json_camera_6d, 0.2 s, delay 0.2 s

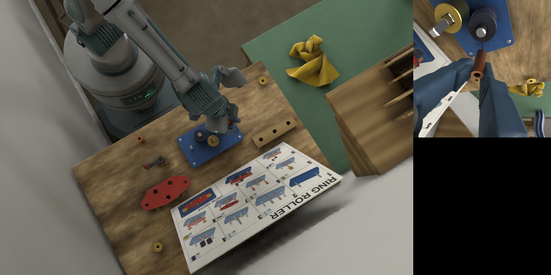R 82 -47 959, 39 22 89, 16 -97 17, 16. Camera 1033, 0 -18 -98
{"arm": {"position": [0.082, -0.047, 0.959], "rotation": [-0.904, -0.079, 0.419, 0.163, -0.972, 0.167], "gripper": 0.016}}

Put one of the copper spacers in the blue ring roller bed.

{"arm": {"position": [0.082, -0.046, 0.968], "rotation": [-0.904, -0.079, 0.420, 0.163, -0.972, 0.168], "gripper": 0.007}}
